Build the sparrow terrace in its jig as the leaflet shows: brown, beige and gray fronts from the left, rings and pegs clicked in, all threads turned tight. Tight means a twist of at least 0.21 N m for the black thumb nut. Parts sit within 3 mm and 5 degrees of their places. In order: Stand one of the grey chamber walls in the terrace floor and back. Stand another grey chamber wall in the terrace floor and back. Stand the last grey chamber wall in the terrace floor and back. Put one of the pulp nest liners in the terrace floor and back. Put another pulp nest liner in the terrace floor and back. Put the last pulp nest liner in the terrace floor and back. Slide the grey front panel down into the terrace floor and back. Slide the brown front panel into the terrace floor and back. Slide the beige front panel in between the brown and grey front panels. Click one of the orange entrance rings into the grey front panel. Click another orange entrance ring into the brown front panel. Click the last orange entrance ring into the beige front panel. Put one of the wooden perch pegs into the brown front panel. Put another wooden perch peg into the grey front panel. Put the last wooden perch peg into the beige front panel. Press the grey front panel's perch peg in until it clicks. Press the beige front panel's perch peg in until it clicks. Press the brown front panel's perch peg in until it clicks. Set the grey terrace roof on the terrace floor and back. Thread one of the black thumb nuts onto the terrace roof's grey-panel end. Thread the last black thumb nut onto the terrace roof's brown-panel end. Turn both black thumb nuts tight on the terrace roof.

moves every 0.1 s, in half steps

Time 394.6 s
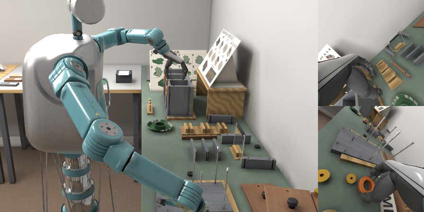C521 R533692472500600500553500585048t515514624i524576625m507576625e462611467 L523623669500600500400500496060t515490624i524416626m506416625e445582719

R500470500i498484497
R500478500
hold
R500498500
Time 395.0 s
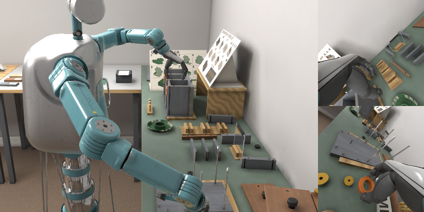C521 R533687472500600500553500585048t515514624i524576625m507576626e461608465 L523623669500600500400500496060t515490624i524416626m506416625e445582719

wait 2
R500470500
R500440500
R497412506499498499500
R493400516496498496500
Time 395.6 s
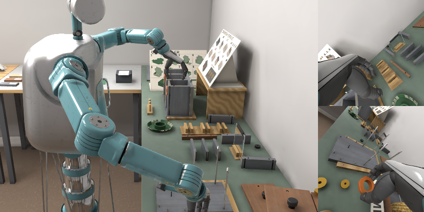C521 R533676472501600499553500585048t515514624i524576625m507576626e457603461 L523623669500600500400500496060t515490624i524416626m506416625e445582719

R487398533493496493500
R483402548490494487500
R480404557487494484500
R477406559487492484500t504530493m499485495
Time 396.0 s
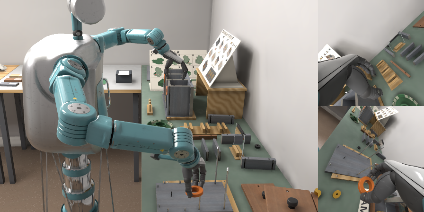C521 R530655481509599492550503586048t515514624i524576625m507576626e447592455 L523623669500600500400500496060t515490624i524416626m506416625e445582719

R476408561487492484500
R477408562487492484500
R479408564486492486500
R482412566484492484500
